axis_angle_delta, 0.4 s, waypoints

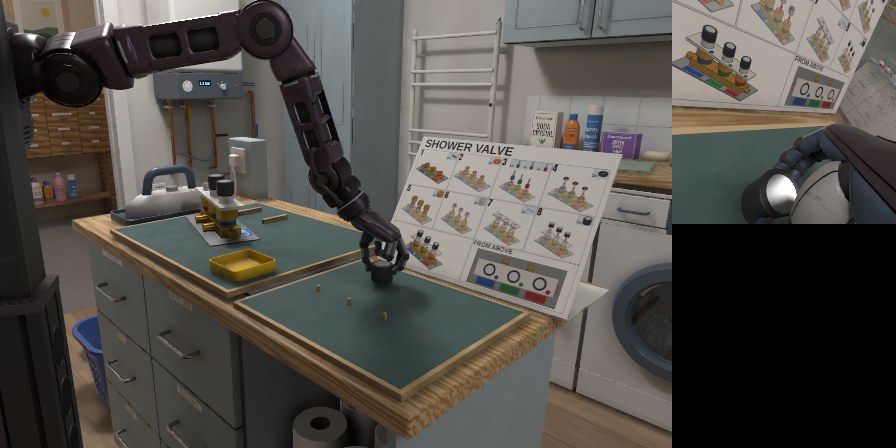R -8 -669 40, 0 0 -100, -43 -90 0, 35, tips 12 15 104, 20 63 105, 5 63 105, -8 34 50, -18 33 44. Base. Camera -848 -341 372, 93 -26 -27, -27 -96 0

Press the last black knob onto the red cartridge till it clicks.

position: 5.1 2.9 5.5; rotation: -0.34 0.30 -0.89 0.3; gripper: 2.0; thumb: 0.2 2.2 -0.5; index: -0.1 -1.0 -0.2; middle: 0.0 -1.0 -0.2; ring: 0.0 0.1 -0.3; little: 0.0 0.1 -0.1
base: 0.0 0.0 0.0
